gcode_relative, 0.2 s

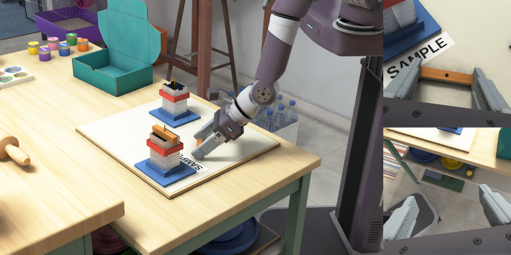R 272 -214 1075, 39 56 -73, 88 -45 13, 94. L 485 327 851, 69 -11 -72, -16 -99 0, 77. Base. Camera 605 1478 1532, -8 -87 -48, -100 8 1

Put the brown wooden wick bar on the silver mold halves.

T1 G91 G1 X0.3 Y0.4 Z0.0
T2 G91 G1 X1.2 Y-4.3 Z10.4 A0.3 B1.8 C1.0 S66.8
